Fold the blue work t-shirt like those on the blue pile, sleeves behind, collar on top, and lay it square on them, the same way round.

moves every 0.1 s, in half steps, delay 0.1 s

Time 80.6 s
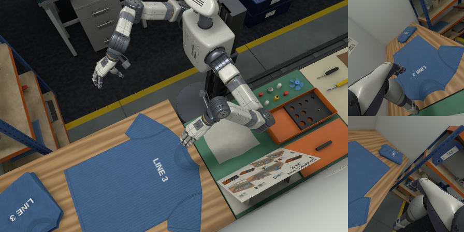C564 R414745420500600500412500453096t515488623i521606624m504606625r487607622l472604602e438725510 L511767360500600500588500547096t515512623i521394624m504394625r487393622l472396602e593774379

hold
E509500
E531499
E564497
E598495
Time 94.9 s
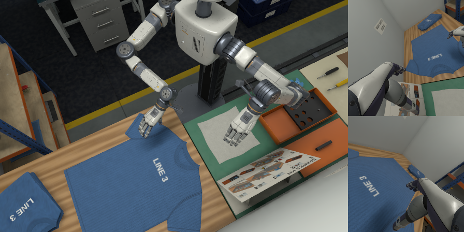C564 R461805381484597481433476430096t515488623i521606624m504606625r487607622l472604602e427757469 L554742355500600500568500573096t515512623i521394624m504394625r487393622l472396602e626749399

R525538538521516480500e509510495
R521530533518514484500e507508496
R519522525515510487500e507506496
R515516520511508490500e504504499
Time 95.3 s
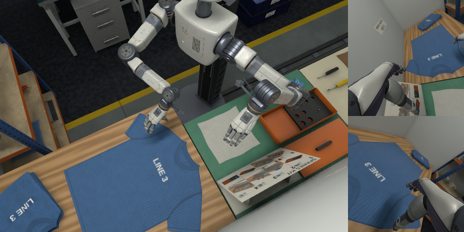C564 R466812389496600496423494436096t515488623i521606624m504606625r487607622l472604602e429760468 L554742355500600500569500573096t515512623i521394624m504394625r487393622l472396602e626749399

R509510514
R504506507503502497500
hold
hold
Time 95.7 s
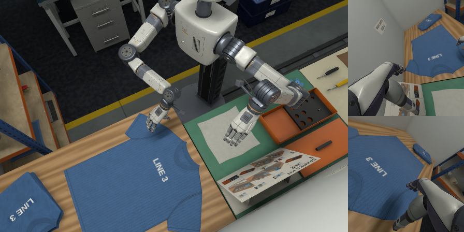C564 R468814392500600500421500438096t515488623i521606624m504606625r487607622l472604602e430761468 L554742355500600500568500573096t515512623i521394624m504394625r487393622l472396602e626749399

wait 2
L499502498
L500504494501500502500
L499508490503500503500
L498514486503500503500
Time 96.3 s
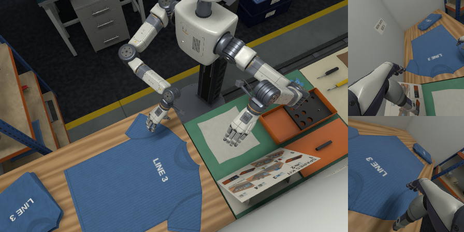C564 R468814392500600500422500438096t515488623i521606624m504606625r487607622l472604602e430761468 L554743354500600500569500573096t515512623i521394624m504394625r487393622l472396602e626749399

L498518480506502504500
L496522476506502506500e497516499
L495526472507502508500e495520497
L492532469505500509500e492524496
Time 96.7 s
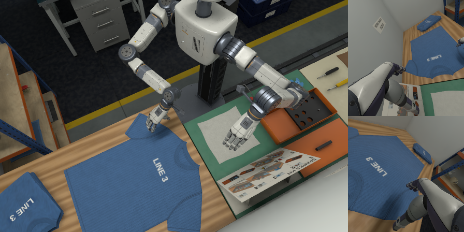C564 R468814392500600500422500438096t515488623i521606624m504606625r487607622l472604602e430761468 L554746351497600504569500572096t515512623i521394624m504394625r487393622l472396602e625751399

L490538463507500508500e492524496
L487542462507502508500e489524493
L484546459508502510500e487524492
L482554458508502510500e487526494
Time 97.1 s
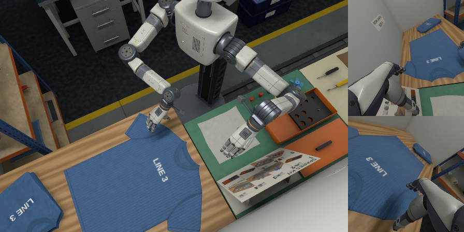C564 R468814392500600500422500438096t515488623i521606624m504606625r487607622l472604602e430761468 L551753344491599509570500572096t515512623i521394624m504394625r487393622l472396602e624755398

L477558455508502510500e482526489
L473562456507504508500e479526488
L467566456505504509500e473528483
R500500500 L463568457504504507500e474526485
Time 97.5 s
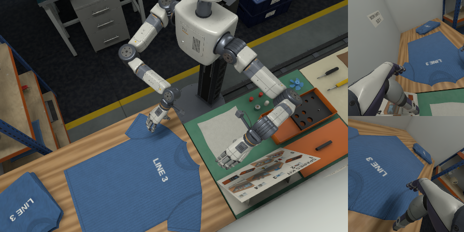C564 R468814392500600500422500438096t515488623i521606624m504606625r487607622l472604602e430761468 L547764336485598515571501570096t515512623i521394624m504394625r487393622l472396602e620760396

L460572461504504507500e471524482
L458572461504504505500
L454574463501506504500e466520480
L452572463501506502500e463516478
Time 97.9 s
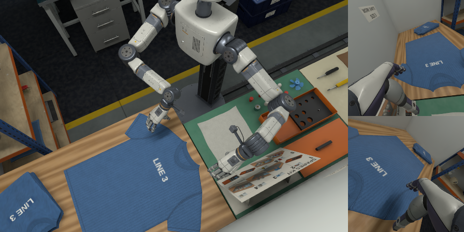C564 R468814392500600500422500438096t515488623i521606624m504606625r487607622l472604602e430761468 L538780327481596519574502568096t515512623i521394624m504394625r487393622l472396602e613765391

L451572466498506501500e463512478
L450568468497506499500e463508478
L453564471494506496500e465502478
L455560473494506494500e463500478
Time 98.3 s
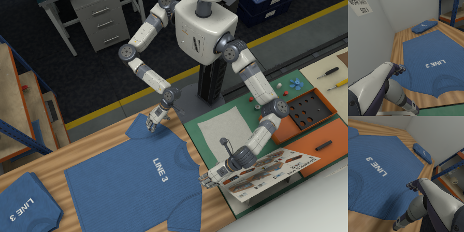C564 R468814392500600500422500438096t515488623i521606624m504606625r487607622l472604602e430760468 L529792321481596519576502564096t515512623i521394624m504394625r487393622l472396602e607767388

L458554474492506494500e466496480
L462548473492506494500e467494482
L466544473489506493500e466492480
L470538474489506491500e469490483
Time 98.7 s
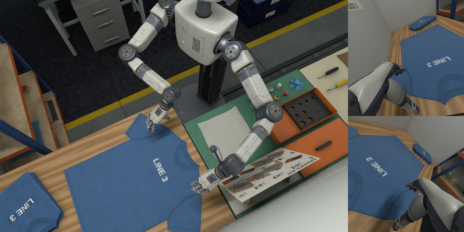C564 R468814392500600500422500438096t515488623i521606624m504606625r487607622l472604602e430761468 L521804315486598516579501561096t515512623i521394624m504394625r487393622l472396602e599767383

L475532475489506491500e472488484
L480526477489504491500e474488485
L484520478489504491500e477488489
L487516479489504493500e480488490
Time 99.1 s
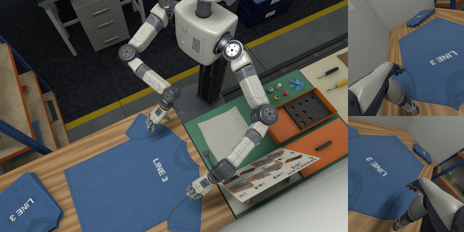C564 R468814392500600500422500438096t515488623i521606624m504606625r487607622l472604602e430761468 L516810310493599509582501558096t515512623i521394624m504394625r487393622l472396602e593764380

L491512480491504492500e482488491
L494510483492502494500e487488492
L496506487494502496500e490492495
L497504491495502497500e492494496
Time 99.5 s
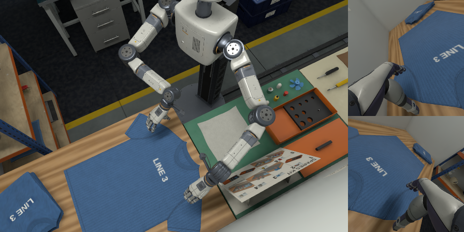C564 R468814392500600500422500438096t515488623i521606624m504606625r487607622l472604602e430761468 L514813305498600502583500556096t515512623i521394624m504394625r487393622l472396602e589762377

L498502494497502497500
hold
hold
hold
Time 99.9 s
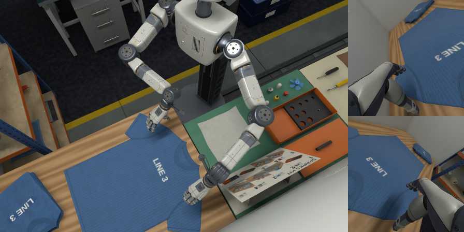C564 R468814392500600500422500438096t515488623i521606624m504606625r487607622l472604602e430761468 L514814304500600500584500555096t515512623i521394624m504394625r487393622l472396602e588761377

R501520502t500508501i500493501m500492500r500492500l500494503 L500520500t500492501i500507501m500508500r500508500l500506503
R501538502t500512501i500488501m500488500r500488500l500491505 L502540499t500489501i500512501m500512500r500512500l500509505
R501550502t500514501i500486501m500488500r500488500 L503552501t500486501i500514501m500512500r500512500
R501548502t500511500i500489500m500488500r500488500l501494503 L502550499t500489500i500511500m500512500r500512500l501506503
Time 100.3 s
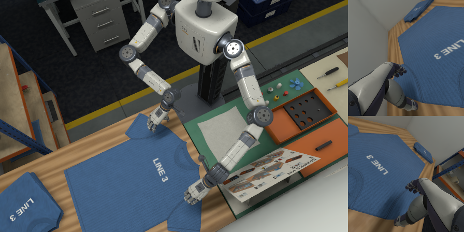C564 R468819392500600500422500438083t515498624i521595626m504597625r488597622l472597606e430763468 L514819304500600500584500555084t515503624i521405626m504403625r488403622l472403606e587763377

R501552504t500508501i500497500m500498500r500494500l501494502e509546510 L503550501t500492501i500503500m500502500r500506500l501506502
R501550504t500503500i500498500m500496500r500497500l500497501e512550511 L501550502t500496500i500502500m500504500r500503500l500503501
R501552504t500509500i500496500r500498500l500497501e513552513 L503550501t500491500i500504500r500502500l500503501
R501546502t501519498i500490500m500494499e515546512 L503548501t501481498i500510500m500506499
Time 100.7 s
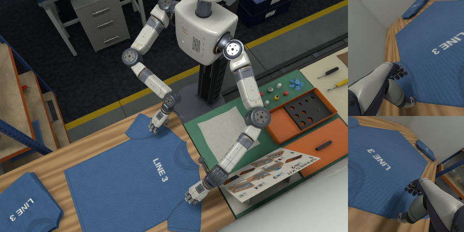C564 R468829393500600500422500438067t515507625i521588626m504589625r488589622l473589609e432771470 L514829304500600500584500554067t515493625i521412626m504411625r488411622l473411609e586767378

R501538502t500502500i500498500m500498500r500499500e512538511 L502538499t500498500i500502500m500502500r500501500
R500524500t500491500i500503500l499502499 L500524500t500509500i500497500l499498499
R500514500t499488500 L500514500t499512500
R500514500 L500512500
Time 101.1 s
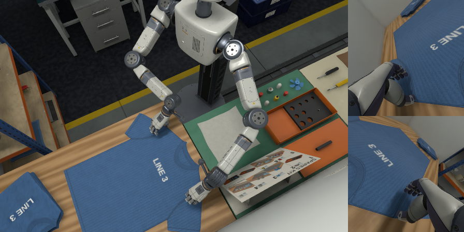C564 R468835393500600500422500438061t515510625i521585626m504587625r488587622l473587610e434778472 L514835304500600500584500555061t515490625i521415626m504414625r488413622l473413610e584770378

R500514500 L500514500
R500516500e506518506 L500516500
R500514500e509524508 L500516500
R500514500e509524508 L498514501
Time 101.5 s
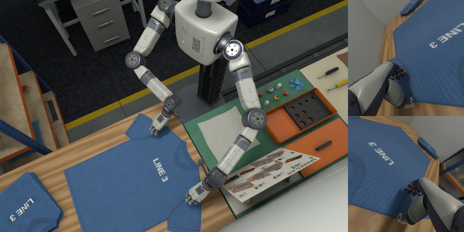C564 R468838393500600500422500438065t515507624i521586626m504587625r488587622l473586610e435780472 L514838304500600500584500555065t515493624i521414626m504414625r488413622l473414610e584771379

R500508500e506514504
R500504500 L500504500
hold
hold
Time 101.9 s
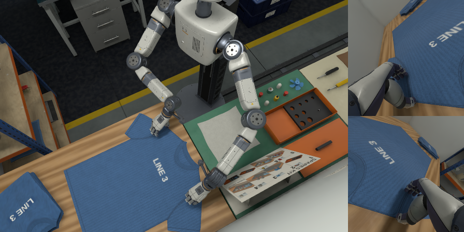C564 R468840393500600500422500438065t515507624i521586626m504587625r488587622l473586610e436783474 L514840304500600500584500555065t515493624i521414626m504414625r488413622l473414610e583772379

hold
R497504497 L497504499
R494510494 L492508496
R491514492 L490512495
R491514492 L490512495
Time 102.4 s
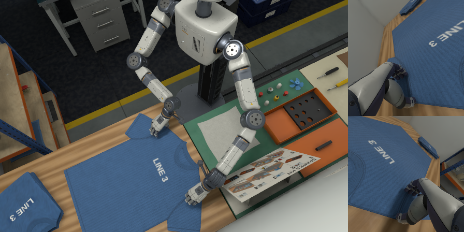C564 R467841392500600500422500438065t515507624i521586626m504587625r488587622l473586610e436783474 L514841304500600500584500555065t515493624i521414626m504414625r488413622l473414610e582772379

R494510496 L495510497
R497506499 L499506498
R500504500 L500506500
R500506500
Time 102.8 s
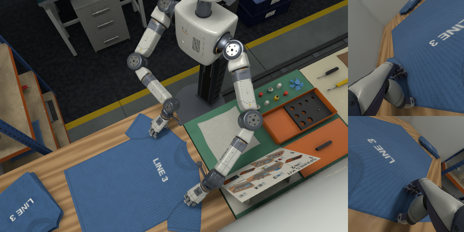C564 R466843391500600500422500438065t515507624i521586626m504587625r488587622l473586610e436784474 L513843303500600500584500555065t515493624i521413626m504413625r488413622l473414610e580774379

R500506500 L500506500
R500508500m500501500 L500508500
hold
Lm500499500
